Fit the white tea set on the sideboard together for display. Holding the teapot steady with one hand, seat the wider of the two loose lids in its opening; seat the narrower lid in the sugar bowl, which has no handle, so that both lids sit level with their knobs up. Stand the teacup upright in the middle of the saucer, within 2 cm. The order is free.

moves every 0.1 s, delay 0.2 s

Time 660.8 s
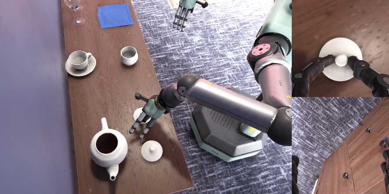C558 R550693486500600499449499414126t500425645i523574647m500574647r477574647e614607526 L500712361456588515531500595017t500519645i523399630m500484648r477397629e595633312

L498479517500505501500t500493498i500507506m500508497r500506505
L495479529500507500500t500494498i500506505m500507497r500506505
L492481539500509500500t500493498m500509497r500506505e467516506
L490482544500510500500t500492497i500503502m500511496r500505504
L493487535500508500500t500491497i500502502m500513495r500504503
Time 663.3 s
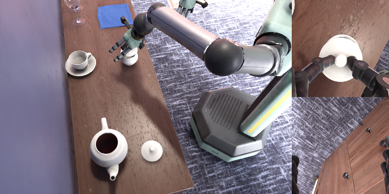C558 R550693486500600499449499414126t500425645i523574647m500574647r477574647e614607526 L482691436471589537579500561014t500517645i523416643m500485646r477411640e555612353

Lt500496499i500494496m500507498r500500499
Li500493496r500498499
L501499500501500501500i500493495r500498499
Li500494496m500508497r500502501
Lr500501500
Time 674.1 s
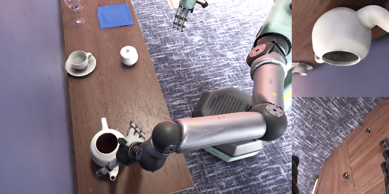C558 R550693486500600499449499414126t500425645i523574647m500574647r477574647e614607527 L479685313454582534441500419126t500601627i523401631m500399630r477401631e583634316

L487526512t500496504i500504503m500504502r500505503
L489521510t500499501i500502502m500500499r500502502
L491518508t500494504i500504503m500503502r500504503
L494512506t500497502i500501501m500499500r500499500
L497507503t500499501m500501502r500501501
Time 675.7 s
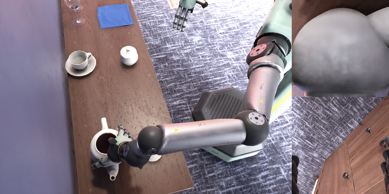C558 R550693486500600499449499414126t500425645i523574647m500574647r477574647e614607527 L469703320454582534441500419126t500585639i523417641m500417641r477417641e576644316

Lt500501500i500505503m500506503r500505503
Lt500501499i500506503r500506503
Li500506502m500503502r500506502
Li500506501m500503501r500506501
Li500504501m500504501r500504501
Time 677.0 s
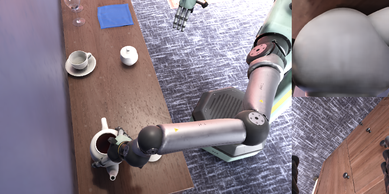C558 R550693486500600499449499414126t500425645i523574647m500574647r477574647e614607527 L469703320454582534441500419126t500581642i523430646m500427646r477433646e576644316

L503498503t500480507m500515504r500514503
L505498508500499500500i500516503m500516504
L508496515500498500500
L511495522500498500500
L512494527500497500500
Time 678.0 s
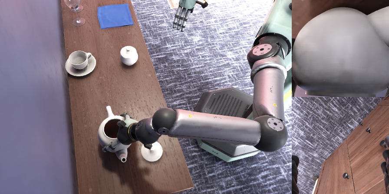C558 R550693486500600499449499414126t500425645i523574647m500574647r477574647e615607527 L476703336451582529448500414126t500579643i523431646m500428647r477434647e587643312

L515494531500496500500
L515496531500496500500
L515496531500497500500
L515496531500497500500
L515496531500496500500
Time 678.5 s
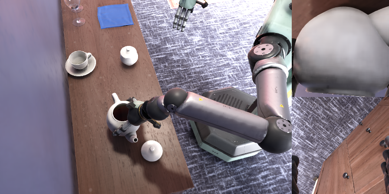C558 R550693486500600499449499414126t500425645i523574647m500574647r477574647e615607527 L483702353448582526456500410126t500579643i523431646m500429647r477435647e592642311

L515496531500496499500
L514496531500496499500e488508502
L514496531500496500500
L514496530500496500500
L514496528499496500500
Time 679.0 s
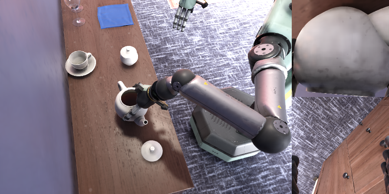C558 R550693486500600499449499414126t500425645i523574647m500574647r477574647e615607527 L489702368447582522462501407126t500579643i523431646m500429647r477435647e589644311

L513497525499497500500t500482506i500515503r500510502
L511498521500498500500
L508498514
L506499510500499500500
L504499506
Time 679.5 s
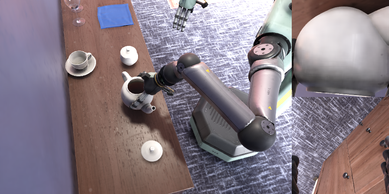C558 R550693486500600499449499414126t500425645i523574647m500574647r477574647e615607526 L495702382445582518469501405126t500579643i523431646m500429647r477435647e582647313

hold
hold
L502500501t500487506i500511503m500509503r500507502
Lt500496502i500504501m500503501r500502501
L502499501t500500501i500499500m500499500r500499500
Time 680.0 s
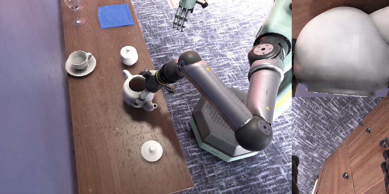C558 R550693486500600499449499414126t500425645i523574647m500574647r477574647e614607526 L496702384445581518470501405126t500579643i523432647m500430647r477435647e580648314

Lt500500501
L501498500t500499501i500499500m500499500r500499500
Lt500498501i500499500m500499500r500499500
L502498501t500500499i500497500m500497499r500497500
L503497501t500503497i500491498m500494497r500491498
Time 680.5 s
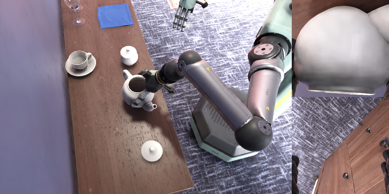C558 R550693486500600499449499414126t500425645i523574647m500574647r477574647e614607526 L496701384445582518470501405126t500584641i523430646m500428647r477434647e580648314

L506492499t500506495i500489495m500490495r500486495
L510485497t500508494i500488493m500488493r500485492
L515477495t500508493i500489492m500488492r500485491e510487499
L519471494t500505497e517477498
L521467494t500502499i500495497e522471499
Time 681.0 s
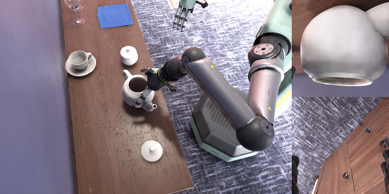C558 R550693486500600499449499414126t500425645i523574647m500574647r477574647e614607526 L498697384445582518470501405126t500588637i523418641m500417641r477419642e581648313

L521466495m500498499e526468500
L518470495e526470502
L514476496e523474503
L510482498e518480504
L507488499e512486503
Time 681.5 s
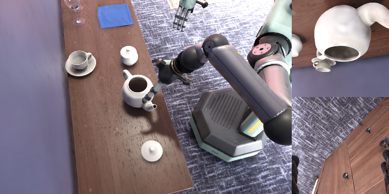C558 R550693486500600499449499414126t500425645i523574647m500574647r477574647e614607526 L508681380445582517470500405126t500591635i523411637m500411637r477411637e594633313

L504494499
L502497500500500500500
L501499500
hold
hold
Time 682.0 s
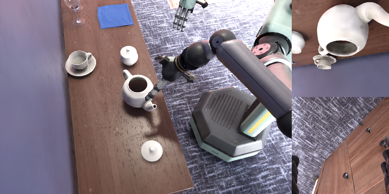C558 R550693486500600499449499414126t500425645i523574647m500574647r477574647e614607526 L510677380445582517470500405126t500591635i523411637m500411637r477411637e600626314

hold
Lt500499501i500499500m500501501r500499500
Lt500495503i500496498m500505503r500496498
Lt500490507i500493496m500510507r500492496
Lt500487508i500492495m500513508r500492496
Lt500488508i500490494m500511507r500490494
hold
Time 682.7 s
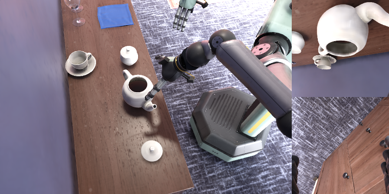C558 R550693486500600499449499414126t500425645i523574647m500574647r477574647e614607526 L510677380445582517470500405126t500586639i523406635m500416641r477406634e600626314

Lt500495503i500496497m500504502
Lt500497501
hold
R500499497500499501500t500502500i500499500m500499500r500499500 L502497496t500496500m500504500
R498500492500497504500t500505502i500497501m500497501r500497501 L501494488500499499500t500493500m500507500
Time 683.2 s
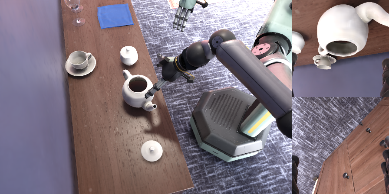C558 R550693486500600499449499414126t500425645i523574647m500574647r477574647e614607526 L510677380445582517470500405126t500576645i523400631m500426647r477397629e600626314

R497501485500495506500t500501500i500499500m500499500r500499500 L501492478500498498500t500490500m500510500
R494501478500493509500 L502490469499497498500t500489500m500510500
R492502472500491511500t500498499 L502489460499497498500t500490500m500510500
R490502468499489512500 L501490453499497497500t500492500m500511500
R489503467499489513500 L500493450499496496500t500494499m500511499
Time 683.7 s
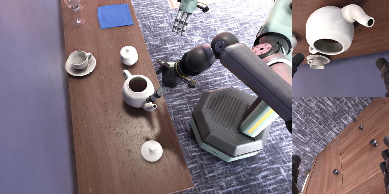C558 R548694480492600499456495411126t500427646i523572647m500572647r477572647e614607526 L510674371447583516473501404112t500566646i523401632m500436647r477397629e605626313

R488503466499488514500e496500491 L500497448499496496500t500495499m500511500
R489503467500488514500 L501503449499496497500t500494499m500511500
R489502465500488514500 L501510449498495497500t500493499m500511500
R489502465499488514500 L501520455498496496500t500492500m500512500
R488503467499488514500 L500530461498496496500t500491500m500511500
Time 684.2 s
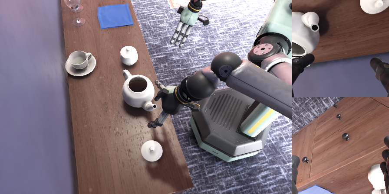C558 R540696460466594493480486403126t500426645i523572647m500572647r477572647e611607521 L510673341452587511480501402084t500555645i523401632m500454647r477397629e615625313

R488504467499488514500e492504487 L500536469499496497500t500491500m500505500
R488503466499489514500 L501539478499496497500t500491500m500504500
R489503467499489514500 L501536487499496497500t500491500
R488503467499488514500 L501531494499497498500t500491500
R487503467500488514500e490508485 L501523498499498499500t500495500
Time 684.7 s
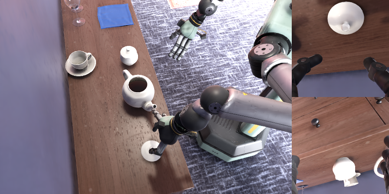C558 R533697440446583483505483402126t500425645i523572647m500572647r477572647e607609515 L510691323458590506487501401062t500544645i523401632m500465647r477397629e615628312

R488503466500488514500e490508483 L502515500499499499500t500495500
R488503466499488514500e490511485 L502508500t500498500i500497497m500505500
R487503467499488514500e489513485 Lt500493499i500499499m500513498r500502502
R486503467499488514500e489514485 Lt500499500i500496497m500501500r500500499
R486503468499488514500e488518487 Lt500499500m500496500
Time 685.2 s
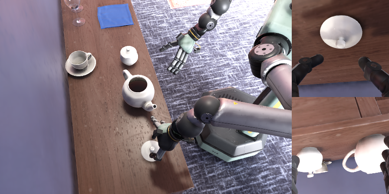C558 R526699421433567468531486406126t500425645i523572647m500572647r477572647e602614507 L510701322460591504489500401052t500537645i523401632m500468647r477398629e614631311

R487503467499488513500e485527493
R487502470499489512500e483535500 Lr500496496
R488502475499491511500e485535502 L501499501r500496496
R490501480500492510500e488531501 Lr500496496
R493500485500494507500e492524501
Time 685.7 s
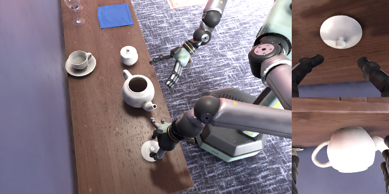C558 R518700404427550453552495414126t500425645i523572647m500572647r477572647e595626502 L510701322460591504489500401051t500535645i523398629m500466646r477401632e614631311

R495500490499496505500e495517501
R497500496499498503500e497511501
R500500499500499501500e498506500 Lr500496496
hold
hold
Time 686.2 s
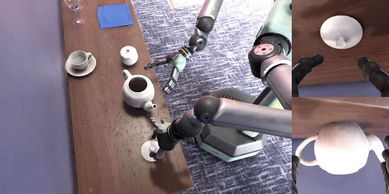C558 R514701398426542447558500419126t500425645i523572647m500572647r477572647e591637503 L510701322460591504489500401051t500535645i523397629m500466646r477401633e614631311

Lr500496496
hold
hold
R502498501
Lr500496496
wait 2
R495503495e496513495 L501506500t500497500m500503500
R488506490e493525492 L501513501t500495500m500507500
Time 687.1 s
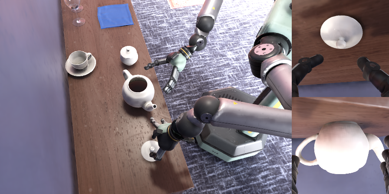C558 R514701398426542447558500419126t500425645i523572647m500572647r477572647e591637503 L510701322460591504489500401051t500535645i523397629m500466646r477402633e614631311

R483506486e493526487 L500518501m500506500r500495496
R480502485e494525484 L500520501t500495500m500505500
R485500487e496524488 L501516501t500495500m500505500
R491499492e498519493 L502509501t500495500
R496498498 L502503501t500498499m500503499
